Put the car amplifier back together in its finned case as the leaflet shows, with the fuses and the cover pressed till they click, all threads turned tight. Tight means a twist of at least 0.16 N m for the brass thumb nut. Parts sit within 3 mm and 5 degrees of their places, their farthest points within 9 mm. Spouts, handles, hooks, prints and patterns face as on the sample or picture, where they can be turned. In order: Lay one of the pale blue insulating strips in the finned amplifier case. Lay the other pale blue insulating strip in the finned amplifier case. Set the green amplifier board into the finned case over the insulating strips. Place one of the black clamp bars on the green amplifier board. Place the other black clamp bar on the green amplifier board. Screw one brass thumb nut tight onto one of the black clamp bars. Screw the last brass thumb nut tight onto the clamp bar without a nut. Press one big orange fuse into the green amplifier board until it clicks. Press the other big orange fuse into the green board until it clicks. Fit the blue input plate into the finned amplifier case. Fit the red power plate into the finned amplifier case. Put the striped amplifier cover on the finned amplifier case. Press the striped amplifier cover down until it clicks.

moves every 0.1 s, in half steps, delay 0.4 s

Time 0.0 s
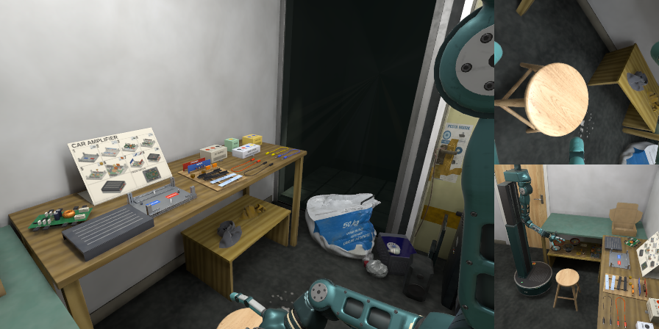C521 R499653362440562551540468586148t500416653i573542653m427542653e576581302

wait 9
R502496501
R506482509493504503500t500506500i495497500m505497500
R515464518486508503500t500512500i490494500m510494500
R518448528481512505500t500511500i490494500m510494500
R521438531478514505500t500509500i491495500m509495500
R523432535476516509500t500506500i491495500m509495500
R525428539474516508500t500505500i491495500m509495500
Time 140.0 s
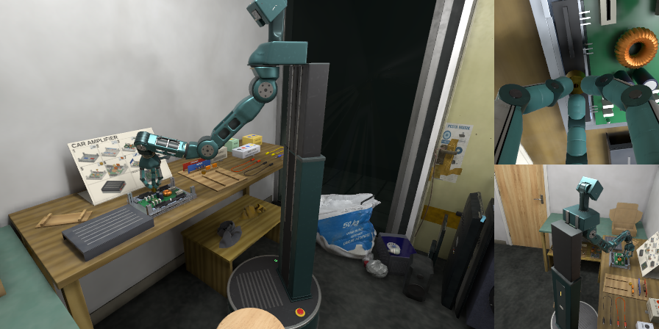C521 R388628523500600499530499404011t500487652i513507653m489507653e458582517

R501508503502482501500
R502510501500562500500
R501510498500600500500
R498510499501610498500
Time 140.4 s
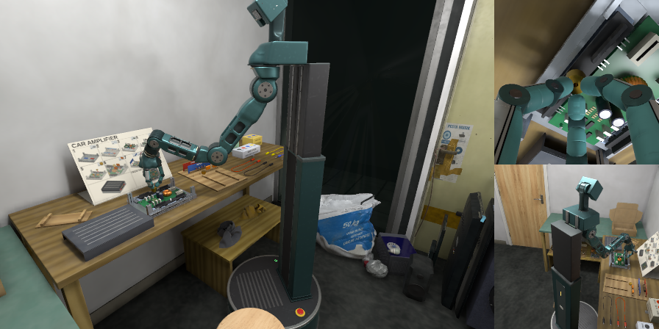C521 R388628523501600500593499463010t500487652i512507652m489506652e468590522

R499508502501612498500t500501500
R501508503501610498500t500504498i495497497m502499499
R501504503501610498500t500507497i491495495m506496497
R502498501502596497500t500508496i489494494m508495496
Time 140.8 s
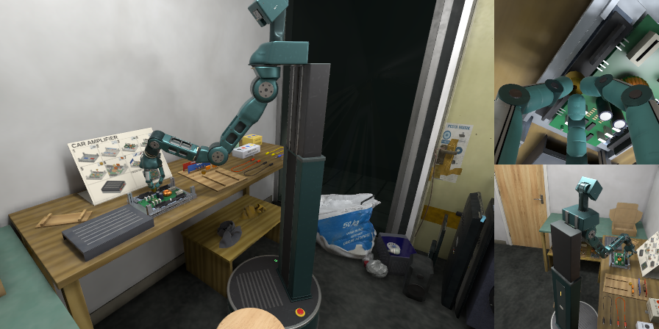C521 R388629523499600499570500428008t500487652i512507652m491505651e463586519

R500494500503522499500t500503498i494496496m502499498
R497490498502442501500t500493500i503502499m491505502
R498490499502404501500t500488501i509505501m485509504
R502496501503394499500
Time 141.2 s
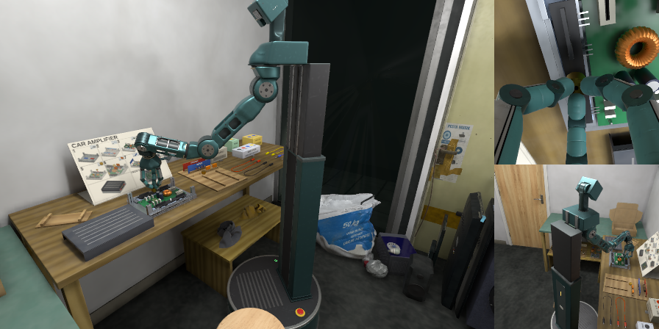C521 R388629524499600499507499400006t500488652i512507652m493504650e454579516

R503500502500394500500
R501500503500394500500
R501502503502394501500
R502506501502400501500
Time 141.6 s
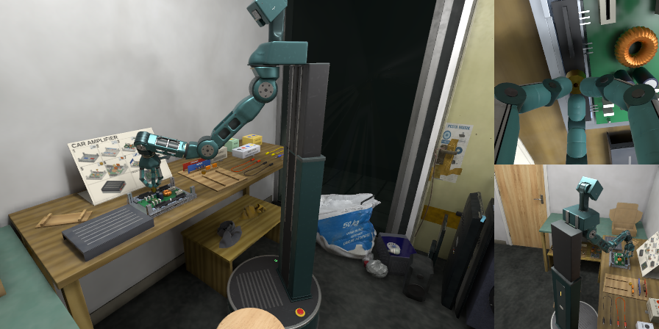C521 R388628523500600499529499404014t500483651i513508651m488507651e458582517

R502512501500438500500
R502518501
R500514500
R500506500500500500500
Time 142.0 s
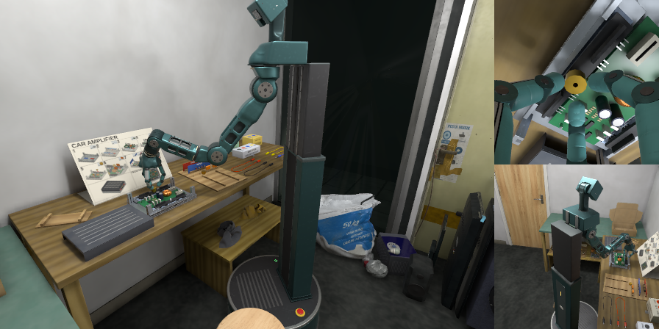C521 R388628523500600500589500455028t500477652i519511652m481511652e467590521

hold
hold
hold
R500500500
